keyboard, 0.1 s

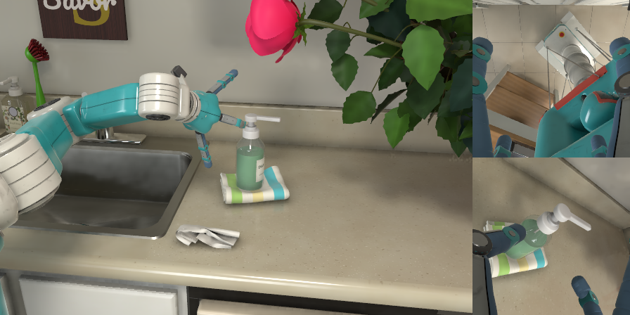R -25 363 965, 49 47 73, 82 1 -57, 65, tips 0 -40 123, 96 0 109, 0 39 123, -96 0 109. L -650 251 694, 0 100 0, 80 0 60, 126, tips 0 73 123, 73 0 123, 0 -73 123, -73 0 123. Camera 578, 0 42 91, 100 0 0

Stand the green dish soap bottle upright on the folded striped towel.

R> a2 r6 s5
